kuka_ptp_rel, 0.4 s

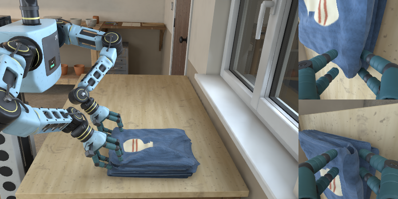R joints 65 81 -116 141 -4 -57 -85, 376 -254 850, 67 3 -75, -75 -2 -67, 35, tips 18 -26 131, 19 25 131, -19 25 131, -19 -26 131. L joints 86 -8 -124 109 41 -88 135, 366 -54 850, 66 4 -75, -75 -3 -66, 35, tips 19 25 131, 19 -25 131, -19 -25 131, -19 25 131. Torso joints 721. Base. Camera 450 -1044 1450, 5 91 -41, 100 -4 3

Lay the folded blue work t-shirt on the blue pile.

R: PTP_REL {A1 0.64, A2 0.01, A3 0.60, A4 0.07, A5 1.48, A6 0.02, A7 -0.86}
R: GRIP(46.4)
R: SET_thumb({thumb_x 0.0, thumb_y -4.2, thumb_z 0.0})
R: SET_index({index_x 0.0, index_y 4.9, index_z 0.0})
R: SET_middle({middle_x 0.0, middle_y 3.8, middle_z 0.1})
R: SET_ring({ring_x 0.0, ring_y -4.4, ring_z 0.1})
L: PTP_REL {A1 0.58, A2 0.54, A3 0.51, A4 0.18, A5 0.33, A6 0.21, A7 -0.65}
L: GRIP(46.5)
L: SET_thumb({thumb_x 0.0, thumb_y 4.5, thumb_z 0.0})
L: SET_index({index_x 0.0, index_y -5.0, index_z 0.1})
L: SET_middle({middle_x 0.0, middle_y -4.9, middle_z 0.1})
L: SET_ring({ring_x 0.0, ring_y 5.0, ring_z 0.1})
